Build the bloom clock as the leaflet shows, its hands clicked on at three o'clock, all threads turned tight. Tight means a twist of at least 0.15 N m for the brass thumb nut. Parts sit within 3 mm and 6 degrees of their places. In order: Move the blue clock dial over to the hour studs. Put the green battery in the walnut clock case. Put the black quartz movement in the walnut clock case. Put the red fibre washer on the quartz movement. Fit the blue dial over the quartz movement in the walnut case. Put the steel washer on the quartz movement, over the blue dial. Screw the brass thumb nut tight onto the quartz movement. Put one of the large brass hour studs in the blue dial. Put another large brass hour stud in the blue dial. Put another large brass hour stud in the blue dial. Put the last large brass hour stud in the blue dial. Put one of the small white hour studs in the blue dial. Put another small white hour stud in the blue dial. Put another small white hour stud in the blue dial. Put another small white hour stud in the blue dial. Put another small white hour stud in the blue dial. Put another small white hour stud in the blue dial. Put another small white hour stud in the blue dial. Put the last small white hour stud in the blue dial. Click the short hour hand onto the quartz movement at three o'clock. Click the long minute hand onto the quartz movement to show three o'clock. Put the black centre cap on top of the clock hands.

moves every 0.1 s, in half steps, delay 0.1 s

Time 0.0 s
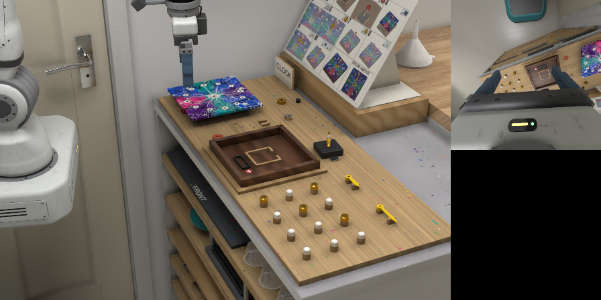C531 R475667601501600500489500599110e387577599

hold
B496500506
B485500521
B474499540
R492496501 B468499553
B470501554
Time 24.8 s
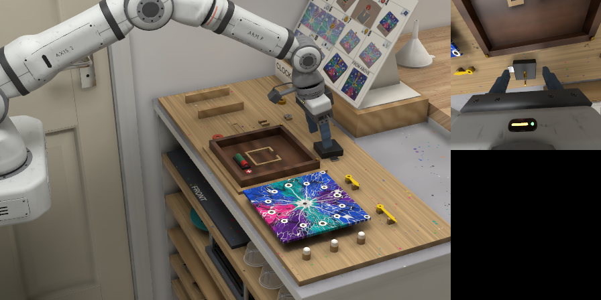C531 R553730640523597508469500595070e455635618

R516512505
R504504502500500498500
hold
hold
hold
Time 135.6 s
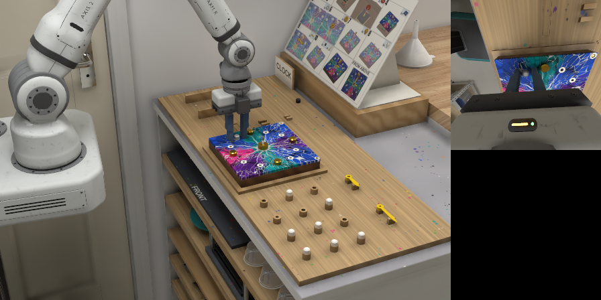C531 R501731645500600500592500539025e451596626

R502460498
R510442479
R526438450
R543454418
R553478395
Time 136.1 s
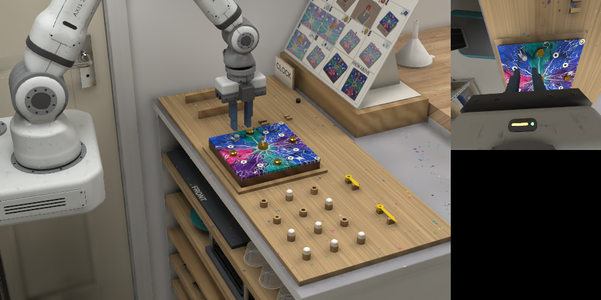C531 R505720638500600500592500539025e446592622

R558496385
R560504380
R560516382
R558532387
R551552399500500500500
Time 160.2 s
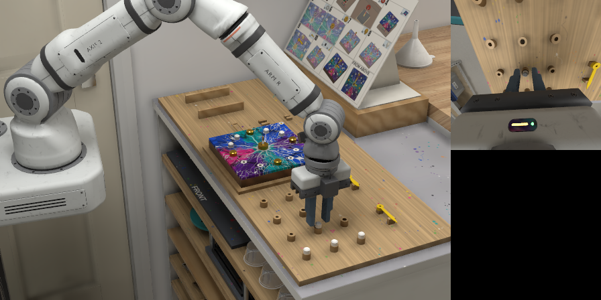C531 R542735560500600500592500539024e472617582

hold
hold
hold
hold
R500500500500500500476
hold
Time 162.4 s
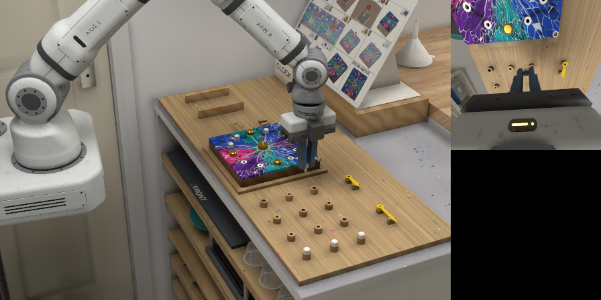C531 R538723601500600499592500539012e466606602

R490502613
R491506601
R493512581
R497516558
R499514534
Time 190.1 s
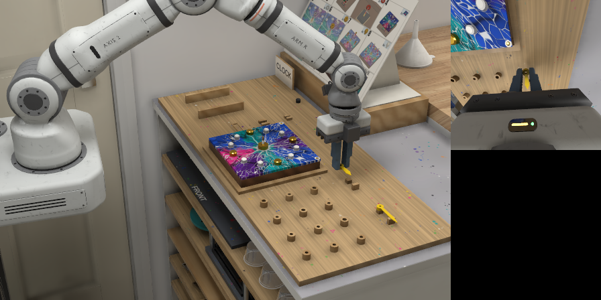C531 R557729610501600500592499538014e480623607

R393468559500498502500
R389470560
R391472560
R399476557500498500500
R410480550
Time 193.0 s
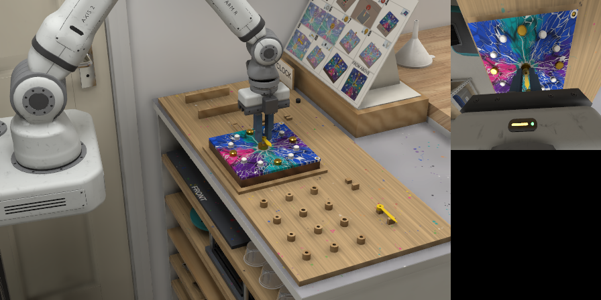C531 R517726633500600500593500537014e455598619

R500510500
R500510500
R500510500
R500514500
R500518500
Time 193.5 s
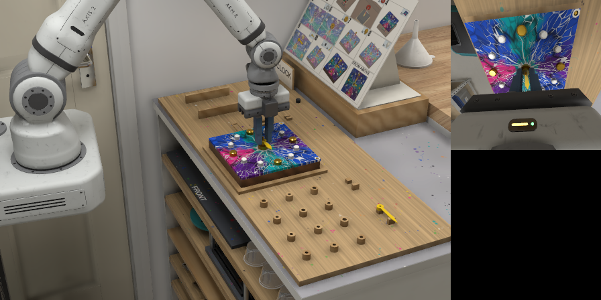C531 R517727633501600500593499537014e456599619

R502500500
hold
hold
hold
hold
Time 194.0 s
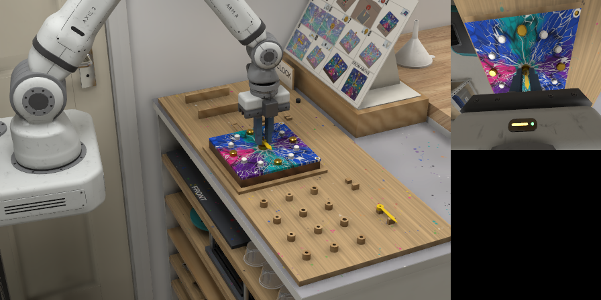C531 R517727633500600500593500537014e456599619

hold
R500500500500500500513
hold
hold
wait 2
R502482496
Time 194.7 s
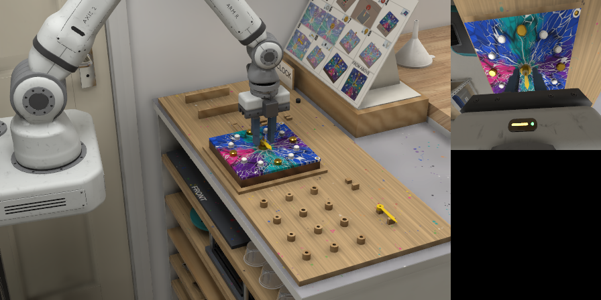C531 R517727633500600500593500537027e456599619

R507460493
R530454471
R559468445
R583488420
R595496411
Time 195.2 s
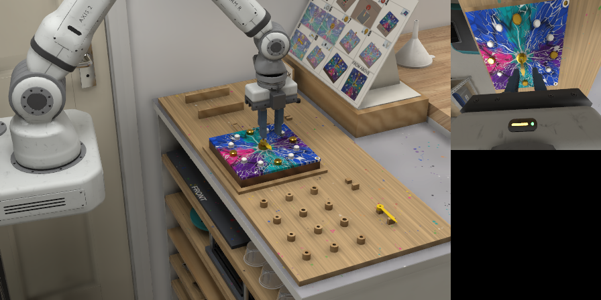C531 R523720627500600500593500537027e456598616

R596498407500498500500
R598500405
R600502405
R600502407
R598508407498498498500
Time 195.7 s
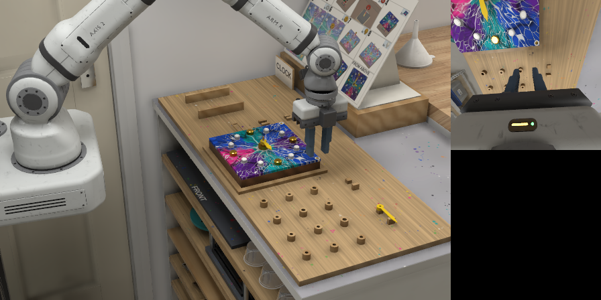C531 R548719603499600501593500538027e470610604

R596518407
R589536416
R576554429
R556558449500498498500
R537550467
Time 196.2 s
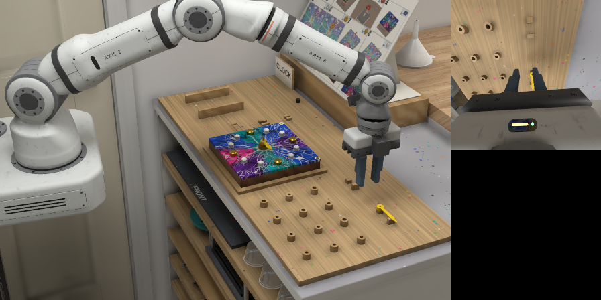C531 R571726580500600500592500539027e485634593

R519530482
hold
hold
hold
R500500502
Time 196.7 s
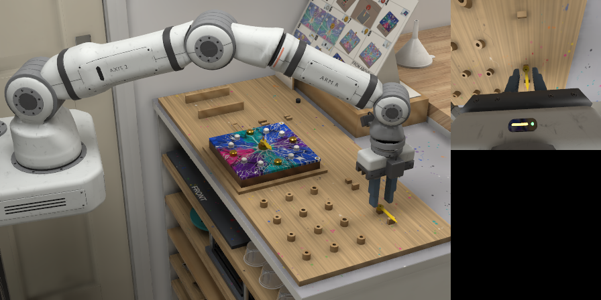C531 R576733576500600500592500540027e489645590

hold
hold
R500514500500502500500
R500524500
R500522500
hold
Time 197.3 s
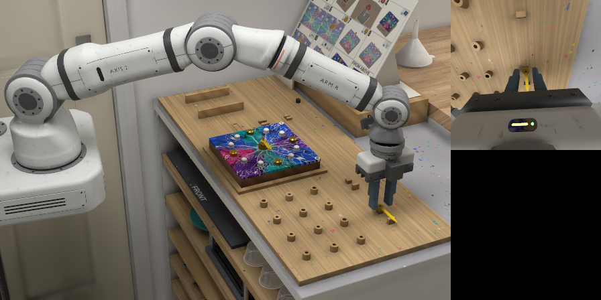C531 R576736576500600500592500539027e489646590

hold
hold
R500500500500500500473
hold
hold
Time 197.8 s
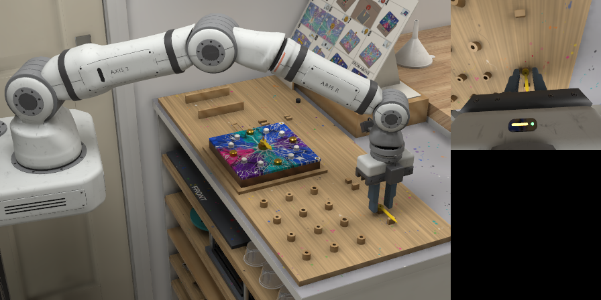C531 R576737576500600500592500539024e490647590

hold
hold
hold
R498496502
R485488513500492500500
R468480529500484500500
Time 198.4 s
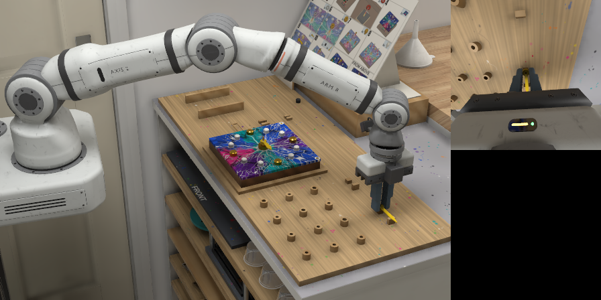C531 R576737576500600500592500539014e490646590

R448472549500470500500
R431472564500454502500
R418472577500440502500
R411474582502430502500
R409474584502424500500
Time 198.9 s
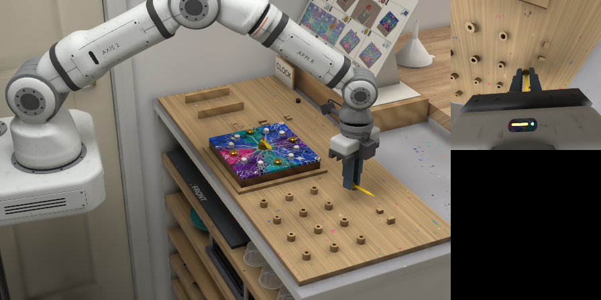C531 R560730591500600500571500571014e481626597

R409474584502420500500
R407474586500418502500
R407474586500418502500
R409474586500422502500
R411476584500428502500
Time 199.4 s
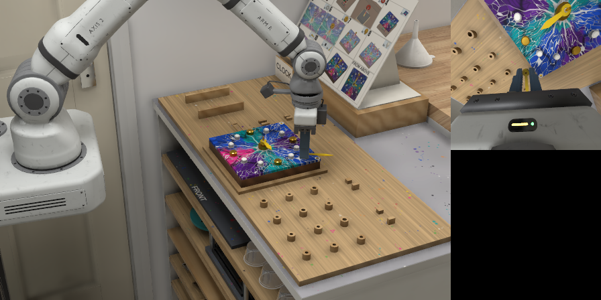C531 R537724614501600500506500600014e466607609

R416480578500438502500
R426486569502450502500
R444496551502466502500
R463506535500482500500
R481506518500492500500
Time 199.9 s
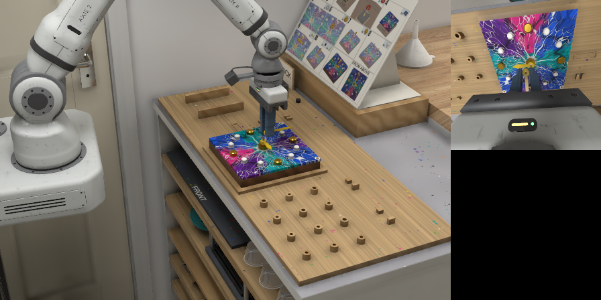C531 R518720631500600500462500592014e453596617

R493502507
hold
hold
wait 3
R502502500
R502504502
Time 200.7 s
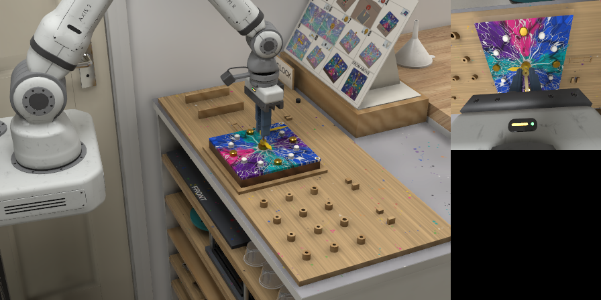C531 R516721632500600500460500592014e453596618

R502508502
R500508500
R500510500
R500512500
R500512500
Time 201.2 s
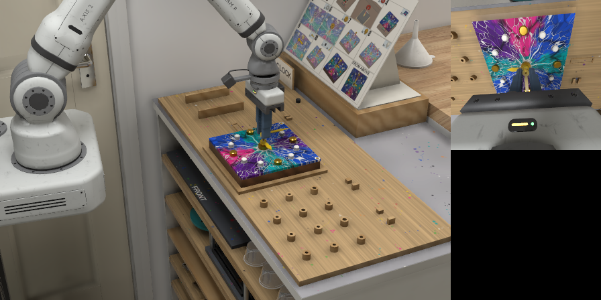C531 R517723633500600500460500592014e454597619

R500510500
R500510500
R500510500
R500512500
R500514500
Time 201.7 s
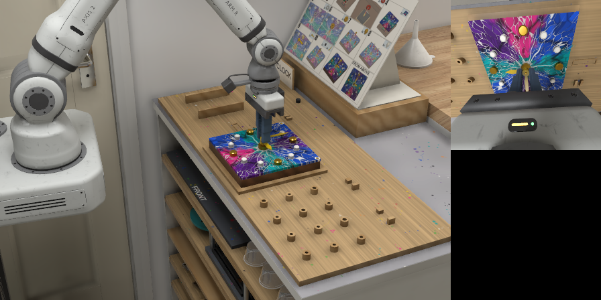C531 R517726633500600500460500592014e455598619

R500518500
R502500500
hold
R500500500
hold
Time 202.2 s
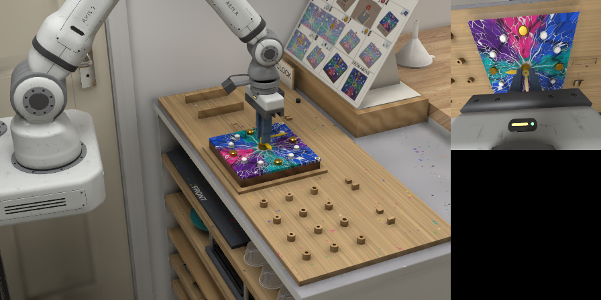C531 R517726633500600500460500592014e455598619

hold
hold
R500500500500500500511
hold
hold
hold
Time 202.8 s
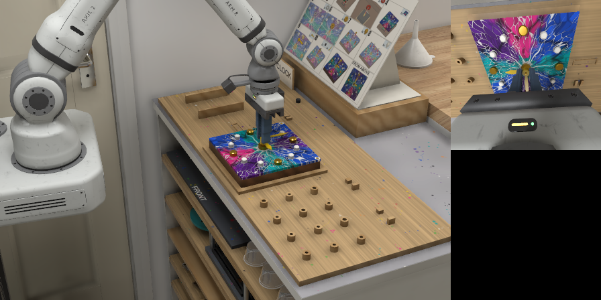C531 R517726633500600500460500592019e455598619

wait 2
R500496502
R503476510
R510460527
R521464560
R532480592
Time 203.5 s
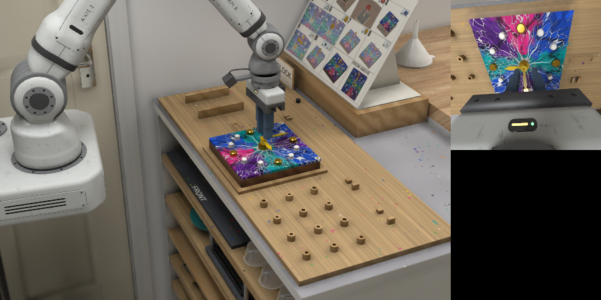C531 R518721635500600500460500592025e454597620

R542492615
R545496625
R543500627
R545502627
R545502627
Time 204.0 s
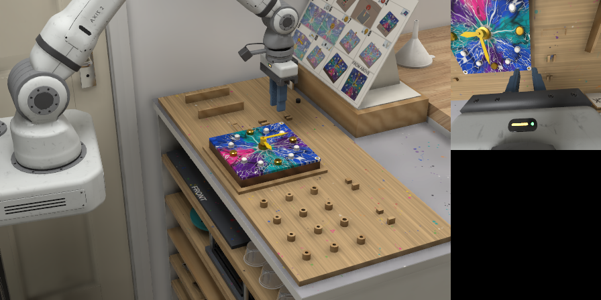C531 R528719664500600500460500592025e459605634

R545504627
R545518623
R542536617
R537558599500502500500
R529566580
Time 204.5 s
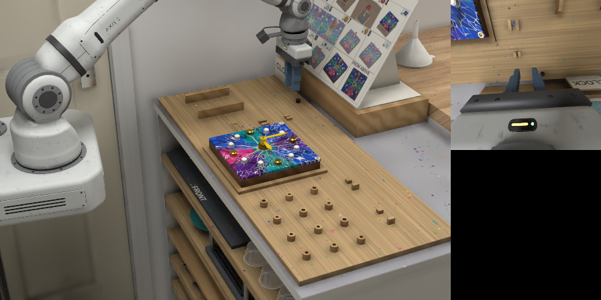C531 R539722696500600500460500592025e467624651

R521560554
R513544535502500498500
R507522515
R503506506
hold
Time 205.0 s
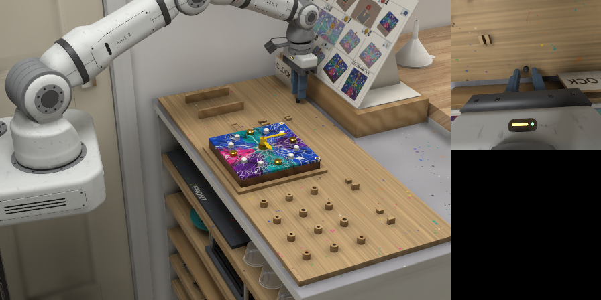C531 R544735709500600500461500592025e472643660

hold
hold
R500516498
R500528498
R498526498
hold
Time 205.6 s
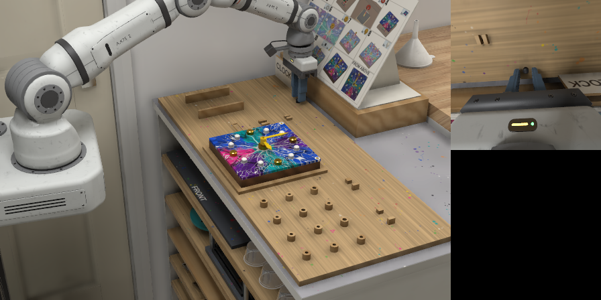C531 R544738709500600500461500592025e473644660

hold
R500498500
R500500500500500500475
hold
hold
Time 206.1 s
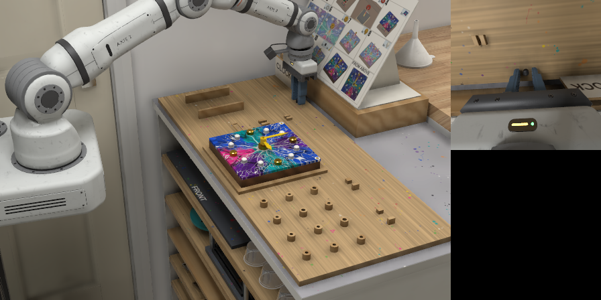C531 R544739709500600500461500592023e473645660

hold
R500496498
R495482484
R489468467
R479460440
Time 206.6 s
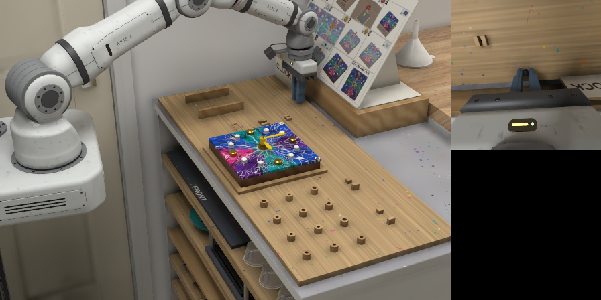C531 R543738708500600500461500592012e473643659

R471464416
R463468397
R458472387
R456474383
R458474381
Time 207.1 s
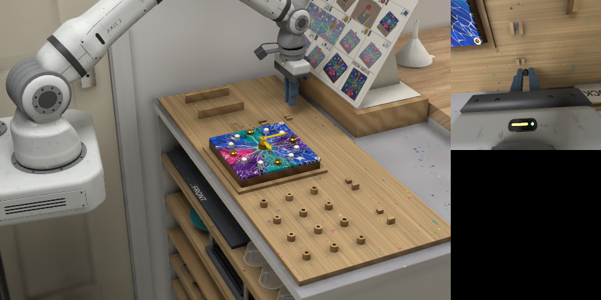C531 R536730686501600500461500592012e467621647

R458474381
R458474381
R458474383
R458474385
R461478393
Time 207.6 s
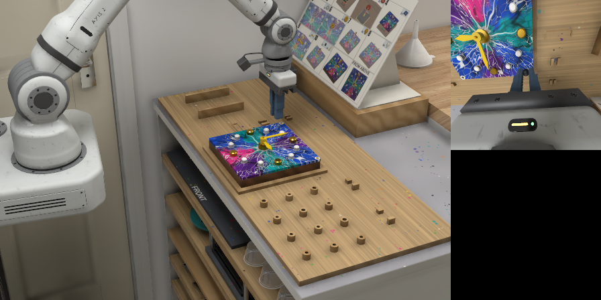C531 R525723656501600500461500592012e459603630

R466486405
R474498428
R484504449
R492506475
hold
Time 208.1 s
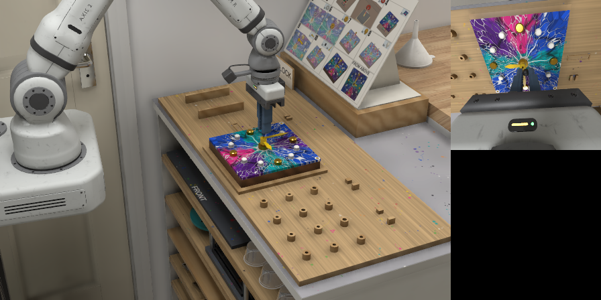C531 R517721634500600500461500592012e453596619

R500500500
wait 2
R500500500
R500502500
R500504500
R500508500
R500510500
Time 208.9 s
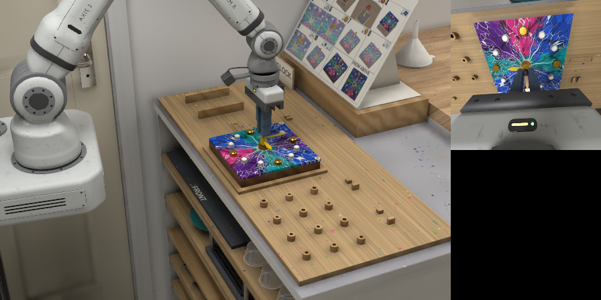C531 R517721633500600500461500592012e453596619

R500510500
R500510500
R500510500
R498510500
R498514500
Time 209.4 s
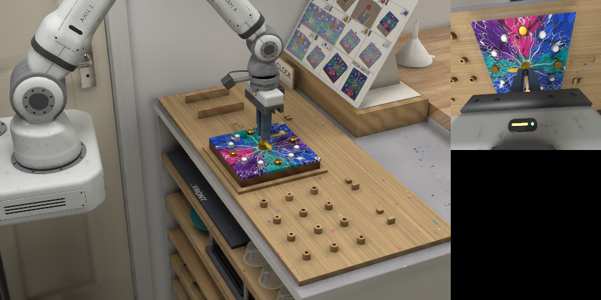C531 R517723633500600500461501592012e454597619

R498518500
R500520500
R502500500
R500500500
hold
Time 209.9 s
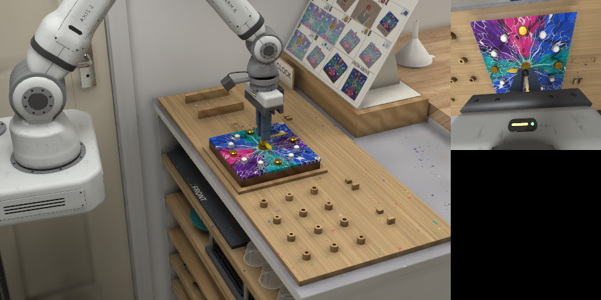C531 R517724633500600500461501592012e454597619

hold
hold
hold
R500498500500500500540
R500498500500500500540
R498498500502500500540
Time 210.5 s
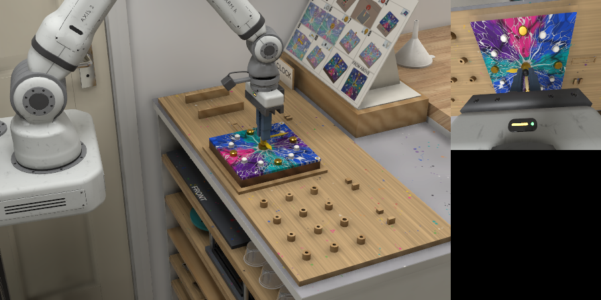C531 R517724633500600500461500592012e454597619

R498500500502500500540
R500500498500500500540
R500500500500500500540
R500500500500500500540
R500500500500500500540
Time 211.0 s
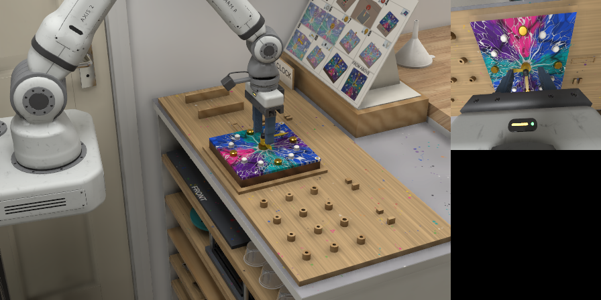C531 R517724633500600500461500592056e454597619

R500500500500500500539
hold
hold
hold
hold
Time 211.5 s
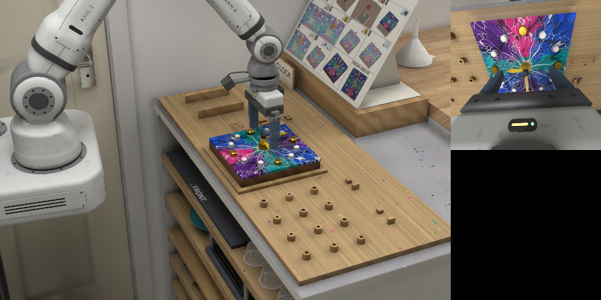C531 R517724633500600500461500592100e454597619

hold
R500496500
R500480500
R498460498
R490438497
R482424496
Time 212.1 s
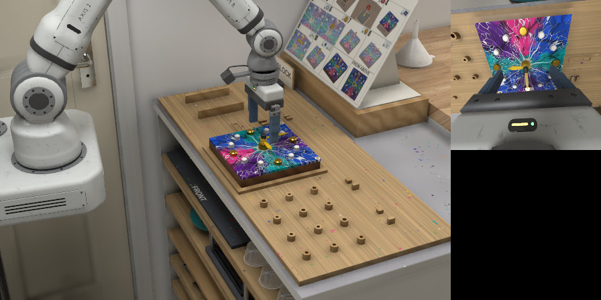C531 R516718632501600500461500592100e452595618

R469422493
R457430490
R455448488
R463464491
R482482496
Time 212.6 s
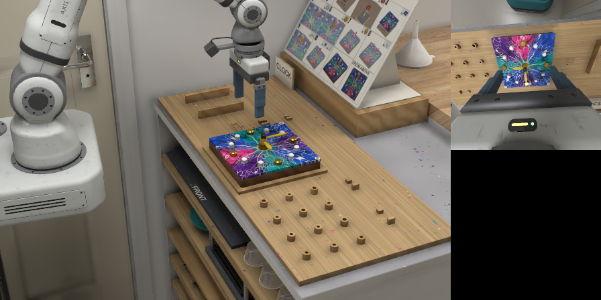C531 R507701630501600500461500592100e436586615

R494496499
hold
hold
hold
hold
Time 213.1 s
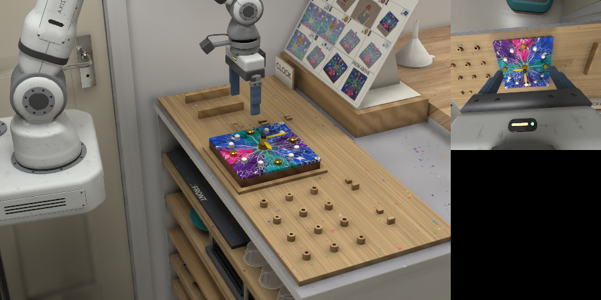C531 R506700630500600500461500592100e433585614

hold
hold
hold
hold
hold
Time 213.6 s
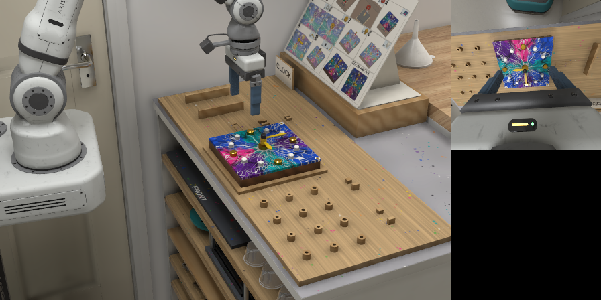C531 R506700630500600500461500592100e433585614

done
